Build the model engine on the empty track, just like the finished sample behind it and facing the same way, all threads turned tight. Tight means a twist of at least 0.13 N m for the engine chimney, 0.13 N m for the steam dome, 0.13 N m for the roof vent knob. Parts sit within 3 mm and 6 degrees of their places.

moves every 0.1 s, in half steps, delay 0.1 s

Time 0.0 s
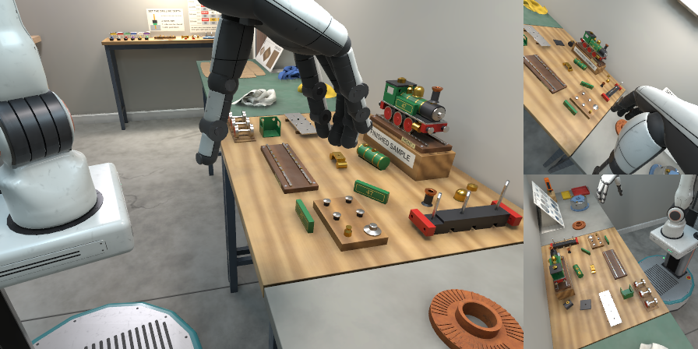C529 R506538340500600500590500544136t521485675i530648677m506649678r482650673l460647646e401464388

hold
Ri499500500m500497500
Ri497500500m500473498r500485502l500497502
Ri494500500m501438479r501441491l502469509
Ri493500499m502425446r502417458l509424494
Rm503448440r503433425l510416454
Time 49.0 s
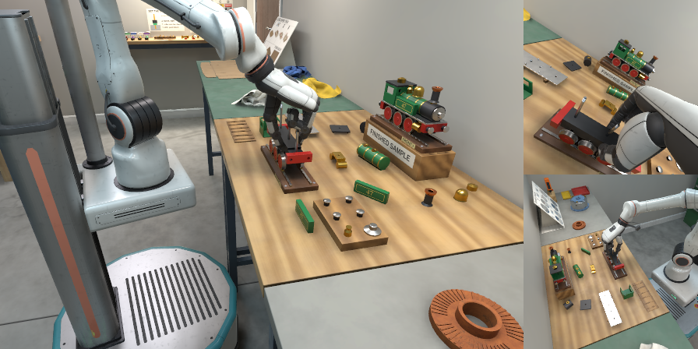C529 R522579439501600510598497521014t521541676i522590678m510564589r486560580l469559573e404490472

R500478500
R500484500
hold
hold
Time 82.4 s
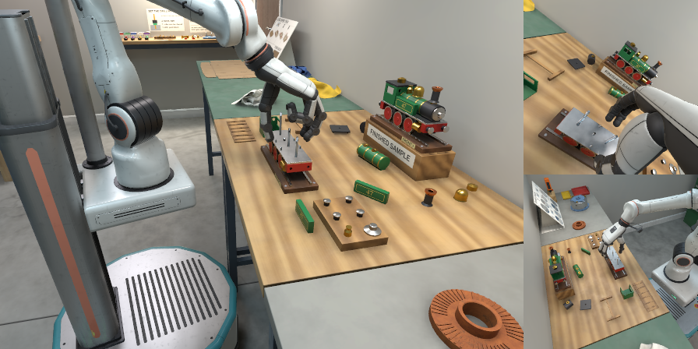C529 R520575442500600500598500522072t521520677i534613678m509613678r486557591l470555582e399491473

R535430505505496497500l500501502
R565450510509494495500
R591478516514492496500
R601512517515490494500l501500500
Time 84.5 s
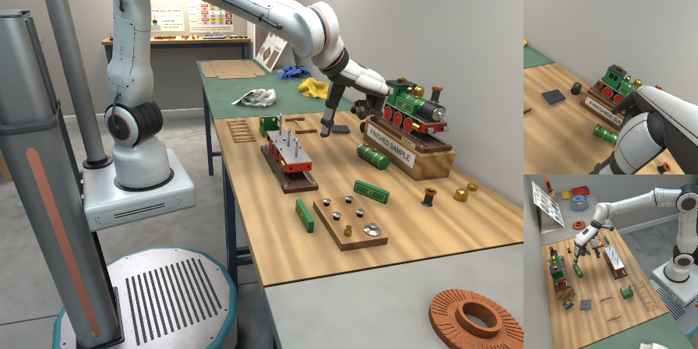C529 R561573450507598521593486534097t521487676i522647677m508564612r486557594l470556585e435491458

hold
R502500501t500506501i500498501
R516508503503498500500t500512501i500492502
R532516506505498497500t500515501i500489502
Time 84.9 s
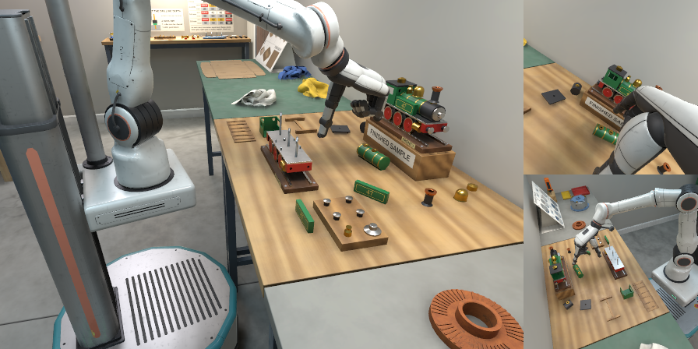C529 R561573450507598521593486534097t521486676i521648676m509562606r486557594l470556585e435491458

R543526507508496496500t500512500i500489501
R548526509508496496500t500512500i500489500
R550528508508496496500t500512500i500490500
R546528510507496495500t500513500i500490500
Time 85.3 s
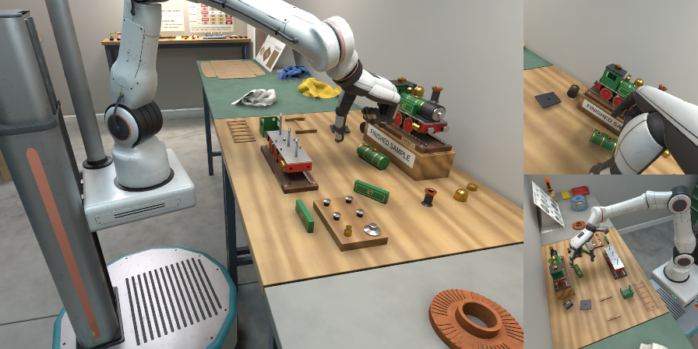C529 R570577451508596526592483536071t521504677i522632679m509562606r486557594l470556585e444494454

R533530507504498495500t500511500i500490500
R519530505504498495500t500510500i500490500
R506524502t500509500i499490500
Rt500509500i499489500
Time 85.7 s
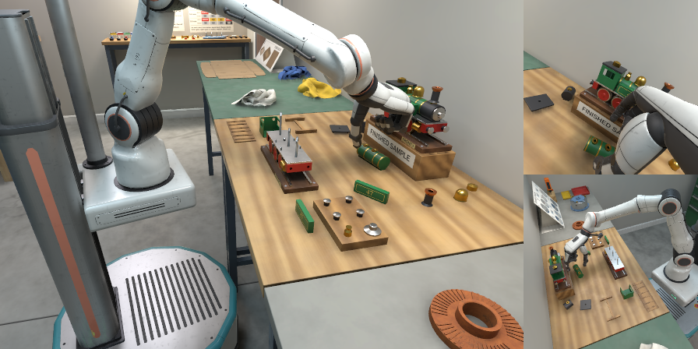C529 R578582453511595530590478538050t521519677i522619678m509562606r486557594l470556585e453497451

Rt500509500i499488500
Rt500507500
Rt500502500i499488500
Rt500502500
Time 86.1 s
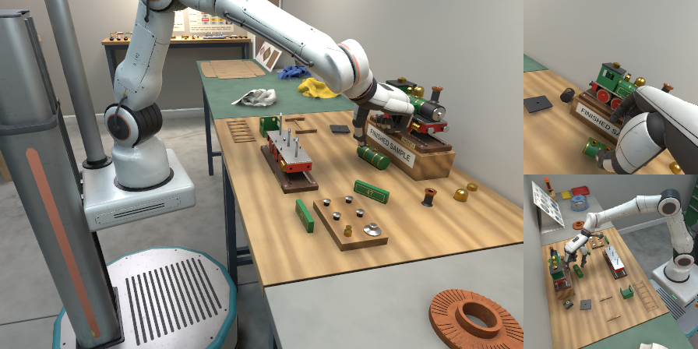C529 R579582453513594531589475538037t521531677i522616678m509562606r486557594l470556585e453497451

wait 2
Ri500489499
hold
Ri500499499
Rt500508498i500492499m500499497r500500498l500500498
Rt501517496i501482498m500499495r500500496l500500496
Rt502525493i502471496r500500496l501500496
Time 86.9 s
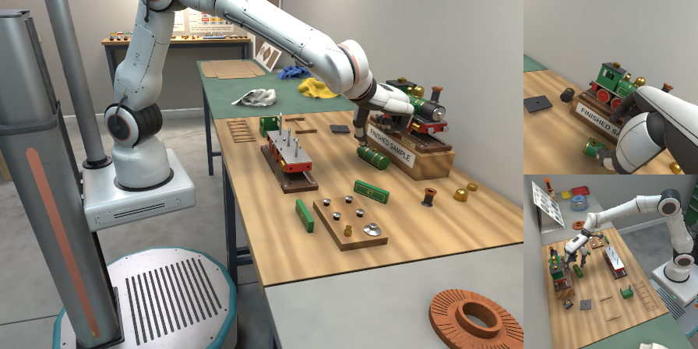C529 R579582453513594531589475538034t521534676i522617678m509562605r486557593l470556584e453497451

R496520499t502519495i502470496m500500495r500500496l501501496
Ri502475495m501500495r500500496l501501496
R497500500t498476506i497509503m500500503r500500503l500499502
R496510502499502504500m500500507r499500506l500499503
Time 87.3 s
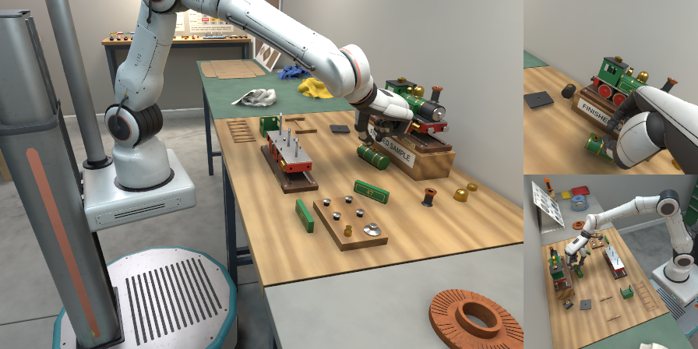C529 R579585453511595530590478538000t523558670i524586673m509561598r486557587l470557578e454498451

R496526502499502504500r499501505
R497530500m500501503r500500503l500500503
R497526500
R497524500l500500502
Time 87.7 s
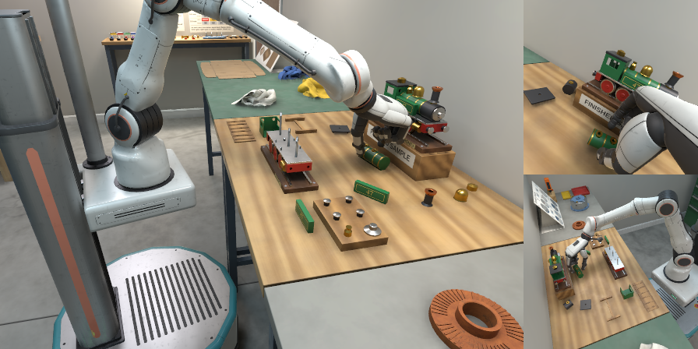C529 R578590453509595530591480537027t521533676i521600678m509561605r486557593l470555582e455498450

R497524500
hold
R500502500
hold
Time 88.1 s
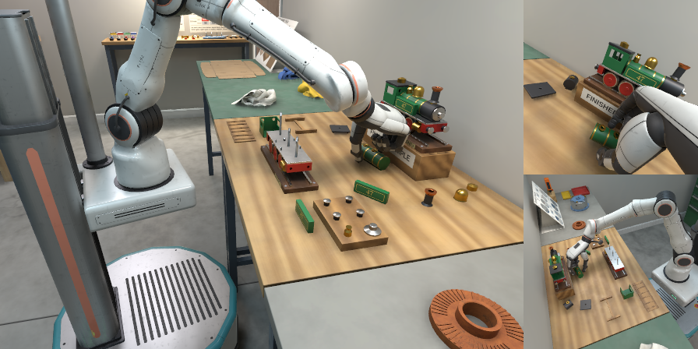C529 R578594453509595530591480537027t522532676i521601678m509562605r486557594l470555584e457499450

R499502502
Rt499502500i500498500
Rt499504500i500496500
Rt500504500
Rt500504500i500496500
Rt500504500i500496500
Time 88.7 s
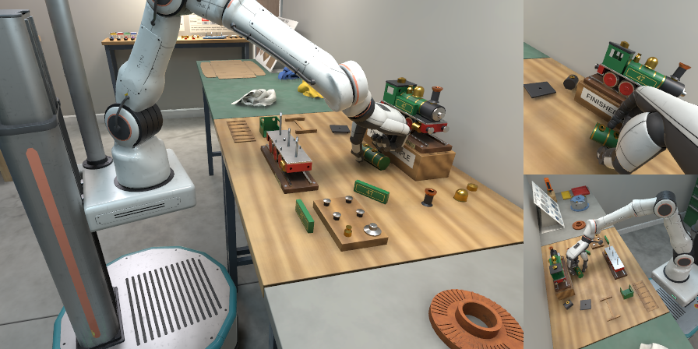C529 R578595453509595529591480537022t522536676i521597678m509562605r486557594l470555584e457499450

Ri500496500
Rt500503500i500496500
Rt500503500i500495500
Rt500499500i500499500
Rt500509498i501491498m500500498r500501498l501500499
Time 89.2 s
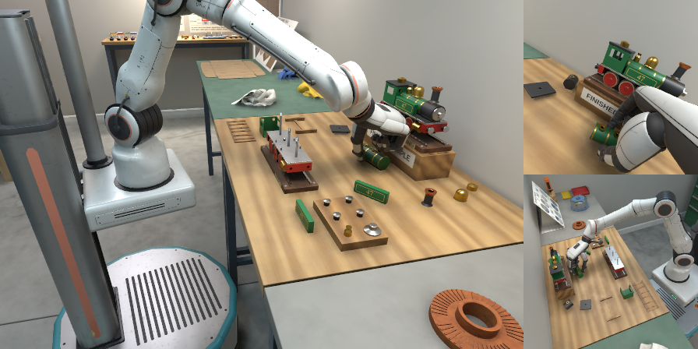C529 R578595453509595530591480537017t522539677i522594678m509562605r486557594l470555584e457499450

Rt501519495i503481494m500499495r500500496l501501496
Rt502527492i504474491r500500496
R496496499t501522494i503478493m500500495r500500496l501501496
R487482497499502502500t501515496i502486496m500500495r500500496l501501497
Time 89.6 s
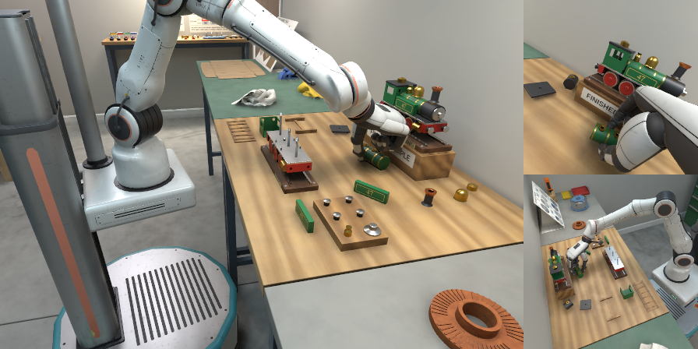C529 R578595453509595530591480537014t522541676i522591678m509561600r486557589l470557580e457499450

R475464495499504504500t501510498i501490498m500500496r500500496l500501497
R454448493499504502500t501513497i501488497m500500496r500501496l500501497
R432442488500504500500t502516496i502484496m500500496r499501496l500501497
R422440487500506500500t502519494i503481494m500500496r499501496l500501497
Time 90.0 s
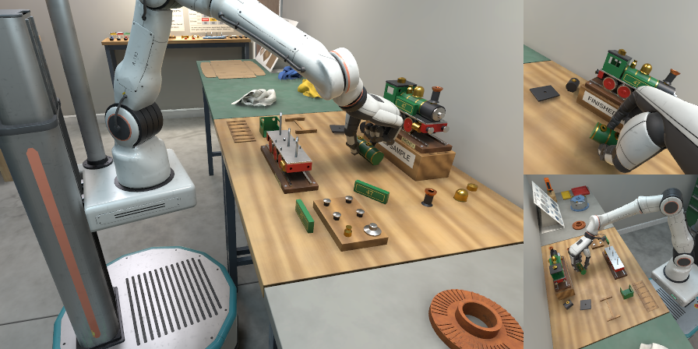C529 R571588452508595529592482534015t522540676i522592678m509562595r486558585l470558576e450496452

R421440486500506500500t502522493i503479493m500501496r499501496l500501497
R419440487500504500500t502524493i503477492
R419440487500504503500t502526492i503476492m500502498r500502498
R419442487500506503500t503526492l500500499
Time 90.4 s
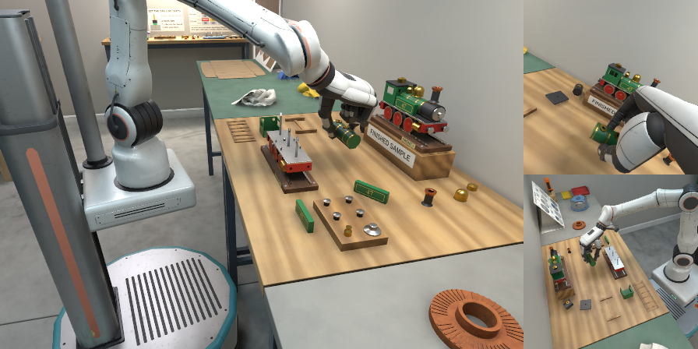C529 R552574448511595529594480529015t522541676i521591677m509563590r486559580l469559573e427489460

R418442486499506502500m500501499r500502499
R415448486500504503500
R412458487500504503500
R415480486500506503500
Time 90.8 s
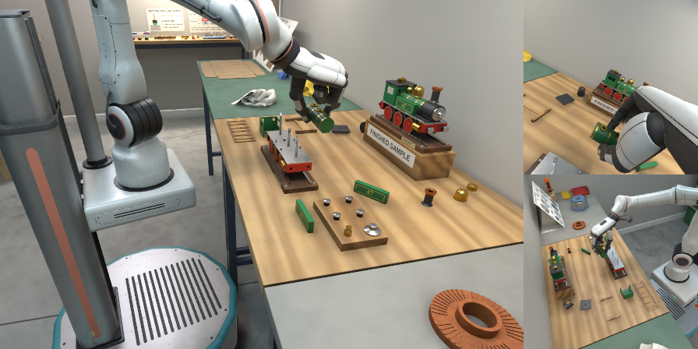C529 R536564446513595528595480525015t522541676i521591678m509564589r486560580l469559572e414489466

R419498487500504503500
R441514490500502503500
R465520495
R486514498499500504500
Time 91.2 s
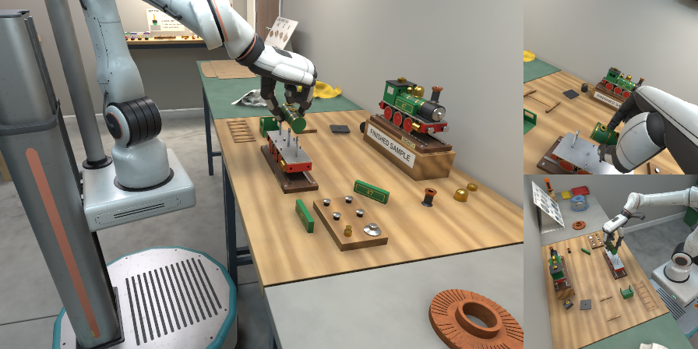C529 R520565443514595527596479521015t522541676i521591678m509564589r486560580l469559572e403491476

R496504499
hold
hold
R500498500497500500500
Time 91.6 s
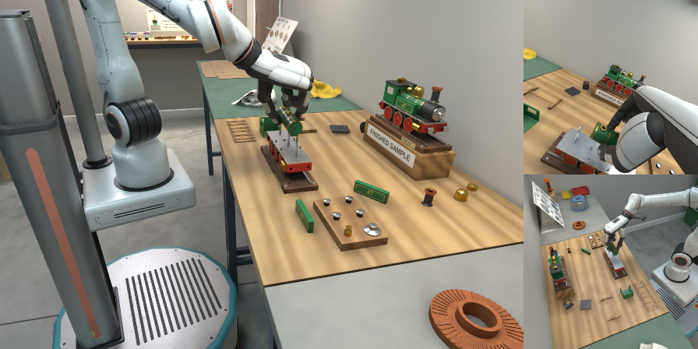C529 R520566443513595527596481521015t522541676i521591678m509564589r486560580l469559572e403491476

R499498502494500501500
R499496502494500501500
R499496502493500499500
R500496503493500499500
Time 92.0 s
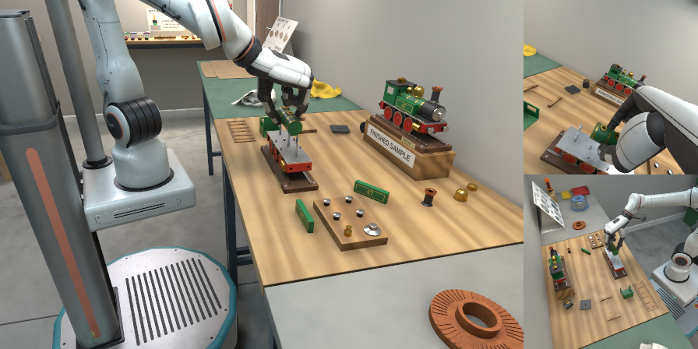C529 R520566443513596524596482522015t522541676i521591678m509564589r486560580l469559572e401491477

R500496503494500501500
R499496502494502501500
R499498502493502499500
R499498502
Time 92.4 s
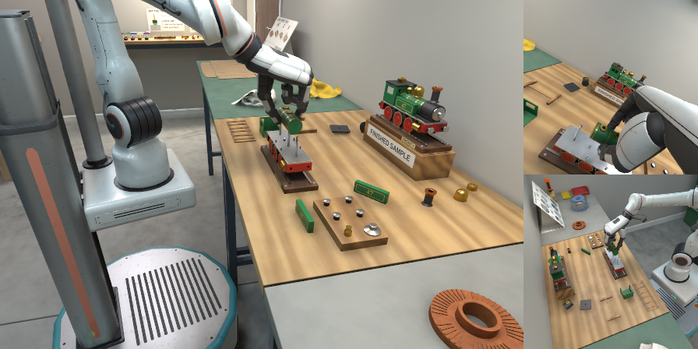C529 R520566443513597519596483522015t522541676i521591678m509564589r486560580l469559572e399491478

hold
hold
R500504500
R500510500498500499500
R500512500
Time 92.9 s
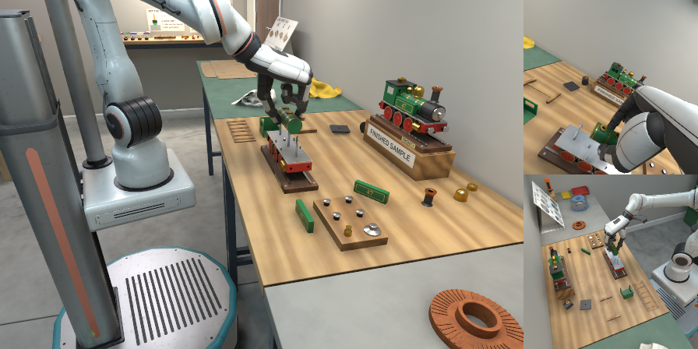C529 R520566443513598518596483522015t522541676i521591678m509564589r486560580l469559572e398492478

R500518500
R499528502
R497534500
R498536499
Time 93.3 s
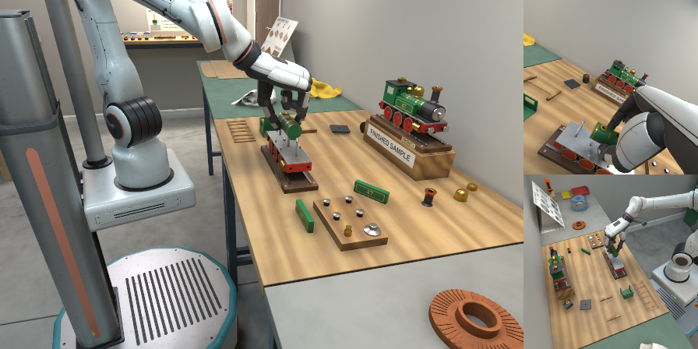C529 R520571443514598517596483522015t522541676i521591678m509564589r486560580l469559572e399491478

R500536500
R500526500
R502516501
R500506500
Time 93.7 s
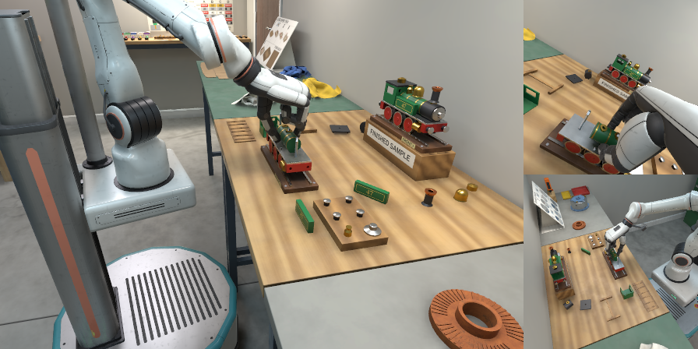C529 R520578443514598518596483522015t522541676i521591677m509564589r486560580l469559572e401491476

hold
Rt501525492i504476492
hold
Rt501519495i503482495
Rt500506499i501494499
Rt500499500i500501500
Rt500499500i500501500
Rt500498500i500501500
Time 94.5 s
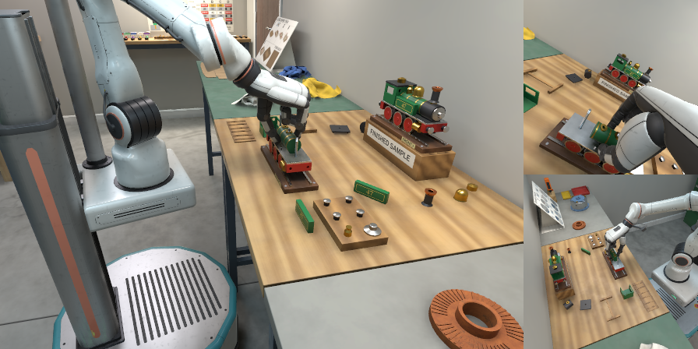C529 R520579443514598517596483522017t522540676i521594678m509564589r486560580l469559572e401491476

Rt500497500i500501500
Rt500493500i500505499m500499502r500499502l500499502
Rt499485501i500513500m500499508r500496504
Rt499477501i500516500m500497510r500498508l501497507
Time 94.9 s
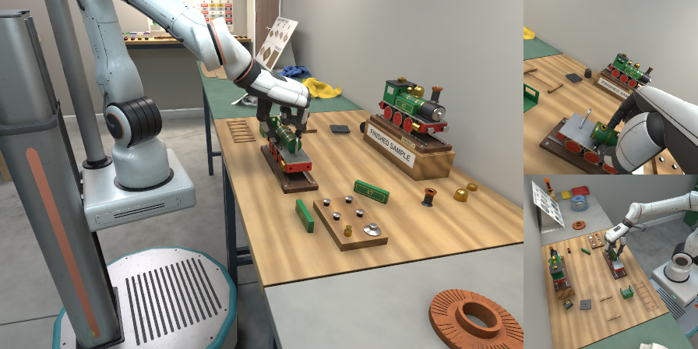C529 R520579443514598517596483522021t522538675i521597677m509563590r486559581l468558573e401491476

Rt499470500i500517500m499498510r500499506l501499505
Rt500482500i500516500m499500508r500500504l502497505
R500500500t500491500i500513500r500500503l501498504
Rm500501503r500500503l501499504
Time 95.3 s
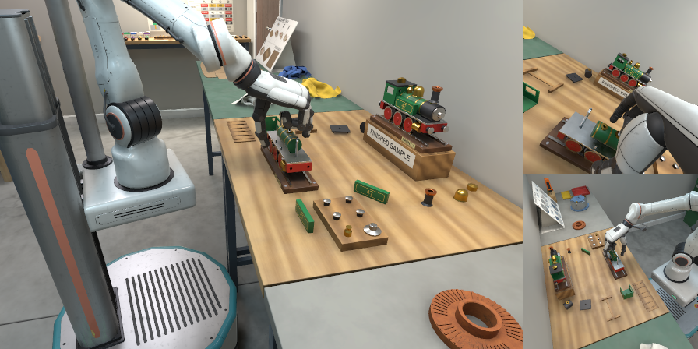C529 R520579443514598517596483522061t521508676i521620678m509561603r486557588l470555580e401491476

Rr500500503
Rt500501500r500500503l500501502
Rt500501500r500500503l500501502
R500496500
R500480500
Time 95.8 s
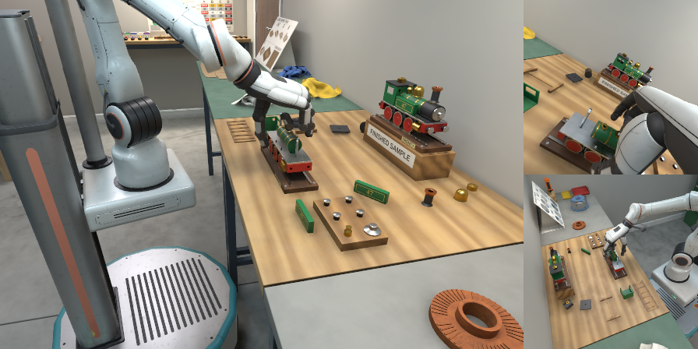C529 R520579443514598517596483522064t521508676i521625678m509562605r486557594l470556584e401491476

R500462500
R500452500
R505450497500502503500
R528450485500508503500
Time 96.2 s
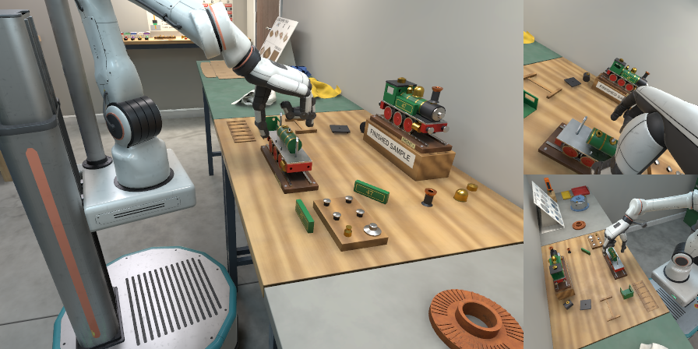C529 R520571443514598517596483522064t521508676i521625678m509562605r486557594l470556585e399491478

R550452471500514503500
R555458460499524504500
R548466452499532504500
R531482450499534504500
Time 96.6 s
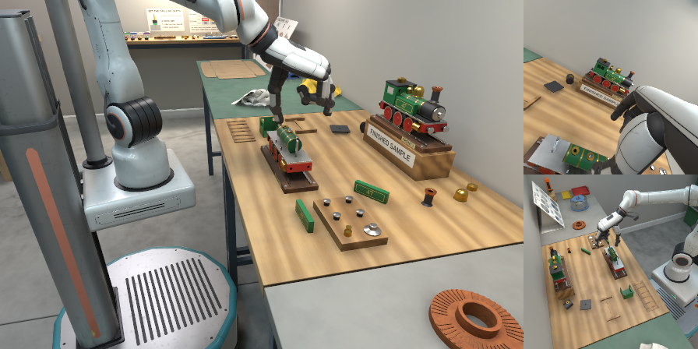C529 R530561436512598515599486508064t521508676i521625678m509562605r486557594l470556585e403490474

R517494449499536504500
R507500451497536503500
R503504450496536505500
R501508452496536505500
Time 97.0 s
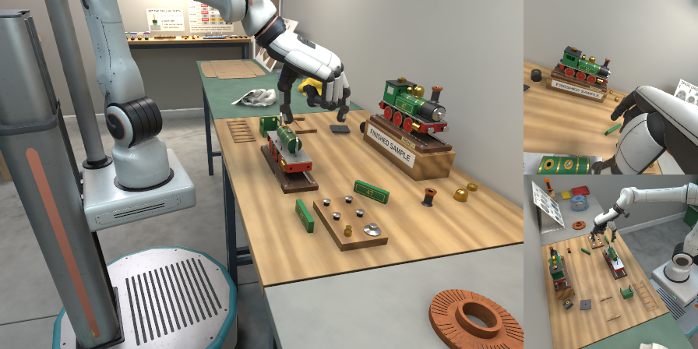C529 R533560425512599512598491481064t521508676i521625678m509562605r486557594l470556585e405490472

R500510453496536505500
R496516455496536505500
R492522457496536505500
R491528458496536507500
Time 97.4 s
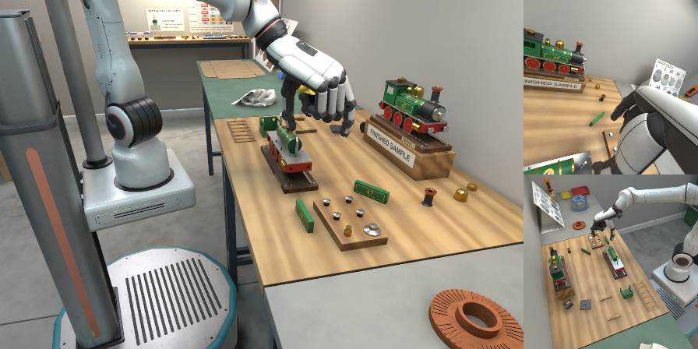C529 R533562414511599509590494456064t521508676i521625678m509562605r486557594l470556585e406490471

R489532460496536507500
R489534460496536507500
R488536461498536506500
R488534459498536506500
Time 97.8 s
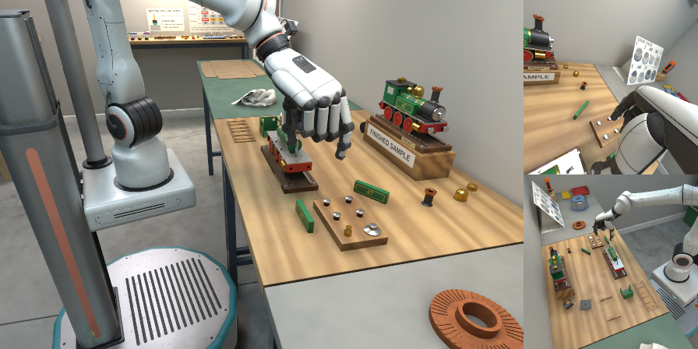C529 R531569405508599506574498433064t521508676i521625678m509562605r486557594l470556585e408489470

R488534459496536507500
R489534460496534507500
R489534460496534507500
R489534460496536507500
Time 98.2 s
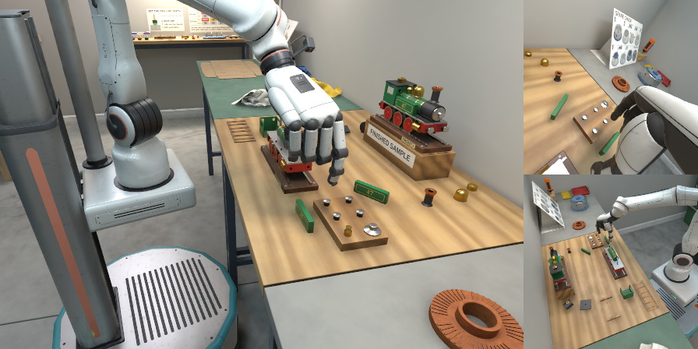C529 R529576396505600503554500416064t521508676i521625678m509562605r486557594l470556585e414489466

R489534460496536507500
R488532461496534507500
R488532464498530506500
R492534475498522506500
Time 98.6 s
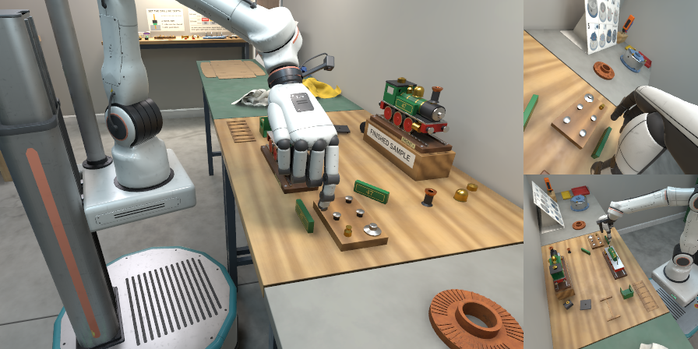C529 R526584386502600502528501404064t521508676i521625678m509562605r486557594l470556585e424489461

R495532488497514503500
R495520496
R497508500
hold
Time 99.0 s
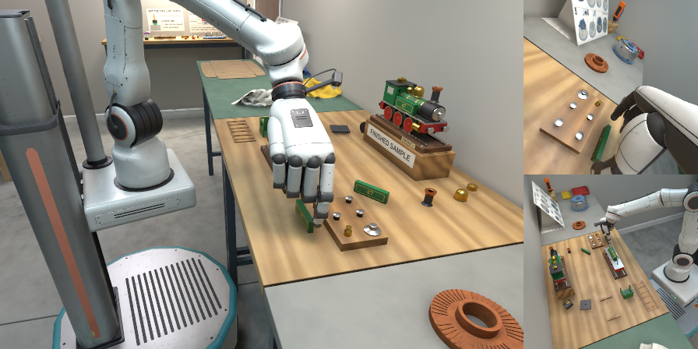C529 R526589384500600501522501402064t521508676i521625678m509562605r486557594l470556585e427489460

hold
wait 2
R497498500
hold
R499498502
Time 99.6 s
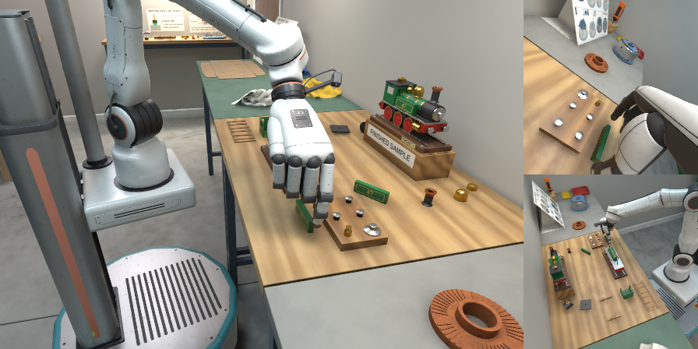C529 R526589384500600501522500402064t521508676i521625678m509562605r486557594l470556585e427489460

hold
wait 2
R499512502
R499524502499500502500
R499528502
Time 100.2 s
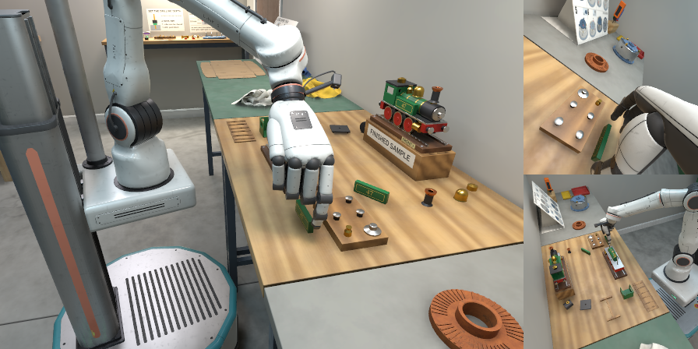C529 R526591384500600500522500402064t521508676i521625678m509562605r486557594l470556585e428489459

R500522503
R499512502
R500502500
hold
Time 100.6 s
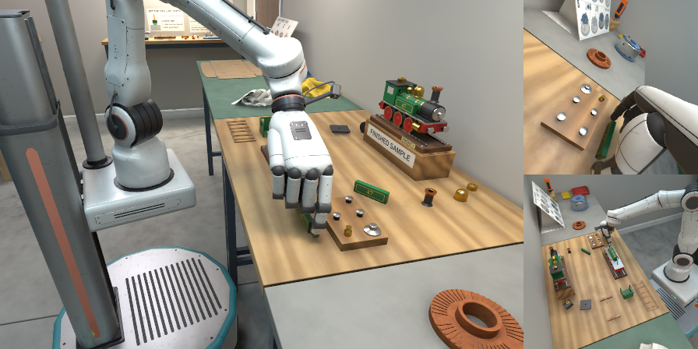C529 R526595384500600500522500402064t521508676i521625678m509562605r486557594l470556585e429490459

hold
Rt500504500i500496500
Rt500506500i500494500
Ri500494500
Rt500505500i500494500
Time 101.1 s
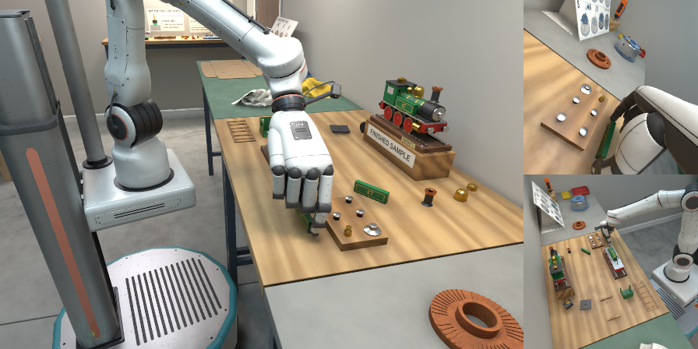C529 R526594384500600500522500402057t521512676i521620678m509562605r486557594l470556585e429490459

Rt500505500i500494500
Rt500505500i500495500
Rt500499500i500499500
Rt501509500i501490500m500500498r500500498l501500499
Rt501520498i502480498m500500495r500500496l501500496
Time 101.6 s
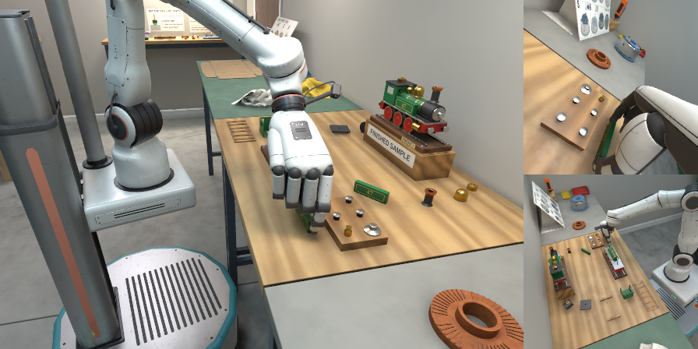C529 R526594384500600500522500402051t521516676i521615678m509562605r486557594l470556585e429490459

Rt501529496i502473496r500500496
R500496503m500500495r500500496l501501496
R504480508t502530496i503471495m500500496r500500496l501501496
R510460516i503471495m500500496r500500496
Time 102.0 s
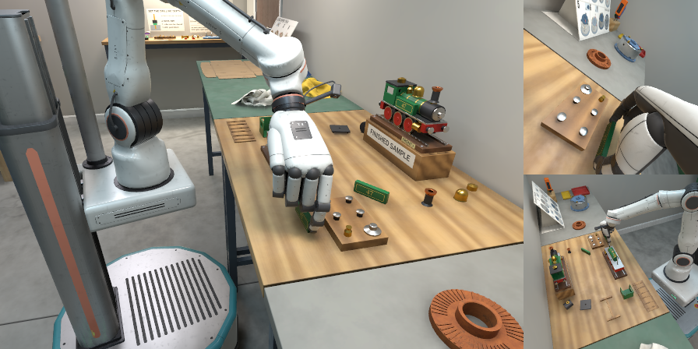C529 R526593385500600500522500402048t521518676i521613678m509562598r486557588l470557579e429490459

R524446533m500500496r500501496l500501497
R536440551m500500496r499501496l500501497
R541438563m501500496r499501496l500501497
R540440570502500501500m501500496r499501496l500501497
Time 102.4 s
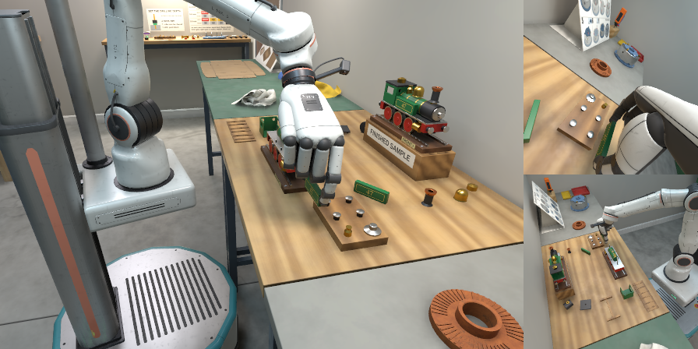C529 R532582393500600499522499402048t521518677i521613678m509562593r486558583l470558575e427489460

R534452581
R522466592m500502498r500502498l500501498
R512486598
R505500600
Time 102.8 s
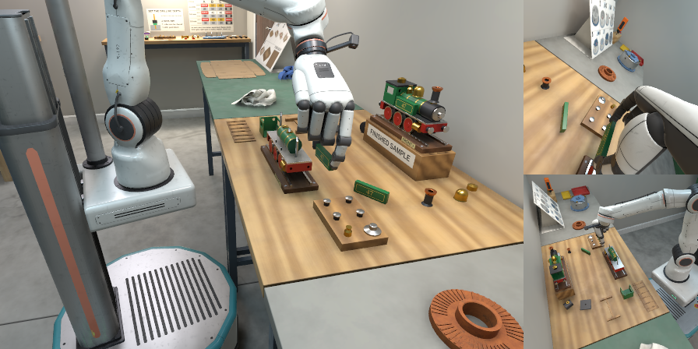C529 R538573411500600499522499402049t521518677i521613678m510563590r486559580l469559572e427489462

R497508604503500500500m500500499r499502499
R483506598
R462500586
R448494569
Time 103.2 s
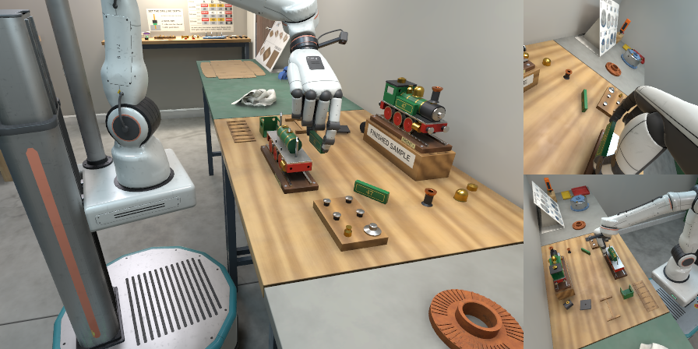C529 R535574435500600499521499402049t521518677i521613678m510564589r485561579l469559572e422489465

R453500544
R468508526
R483508512
hold
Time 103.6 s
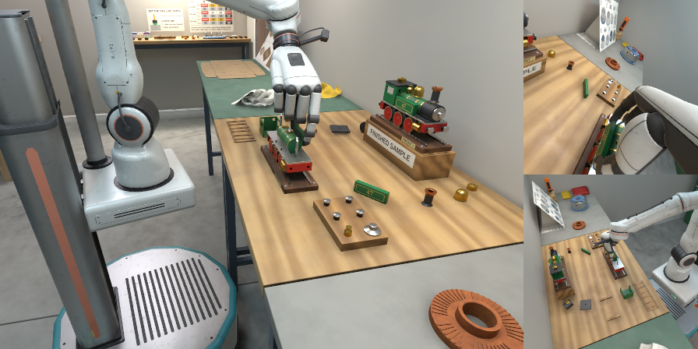C529 R528574442501600500522500402049t521518677i521613678m510564589r485561579l469559572e415489464

hold
hold
hold
R497502500499500502500
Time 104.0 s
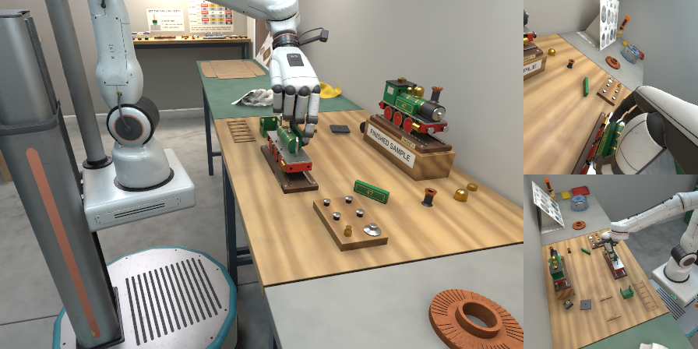C529 R528575442500600500522500402049t521518677i521613678m510564589r485561579l469559572e415489464

R497506500
R499508502
R499510502
R497510500
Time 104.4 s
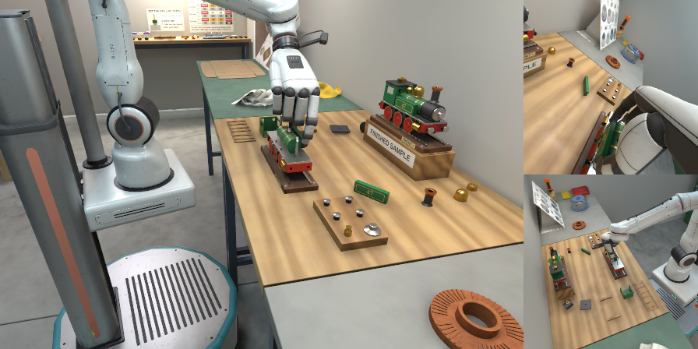C529 R527576442499600500522500402049t521518677i521613678m510564589r485561579l469559572e416489464

R498510499
hold
hold
hold
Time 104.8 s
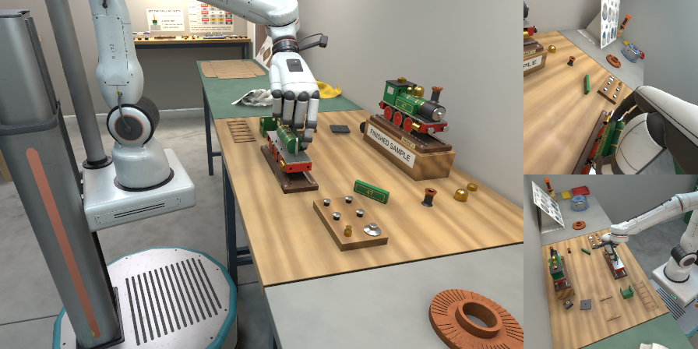C529 R527578442499600500522500402049t522518677i521613678m510564589r485561579l469559572e416489464

hold
Rt501522497i502478497
Rt500507500i501493500
Rt500499500i500501500
Rt500499500i500501500
R500502500t500499500i500502500
Rt500498500i500502500
